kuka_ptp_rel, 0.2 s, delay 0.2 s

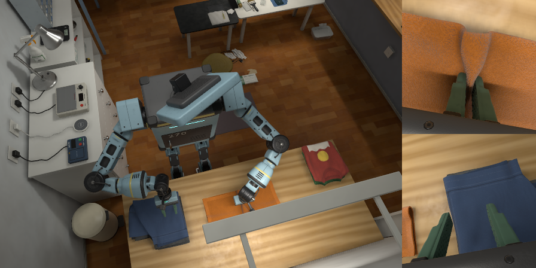R joints 72 47 -85 128 36 -85 82, 423 -175 963, 53 0 -84, 1 -100 0, 49. L joints 67 41 -89 90 65 -72 53, 434 234 800, 1 0 -100, -1 -100 0, 10. Torso joints 515. Base. Camera 704 -69 2414, -43 10 -90, 23 97 -1

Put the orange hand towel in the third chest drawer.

R: PTP_REL {A1 -0.01, A2 -0.03, A3 -0.02, A4 -0.06, A5 0.01, A6 0.02, A7 -0.01}
L: PTP_REL {A1 0.77, A2 0.66, A3 0.53, A4 1.49, A5 0.57, A6 -1.29, A7 0.36}
L: GRIP(5.1)
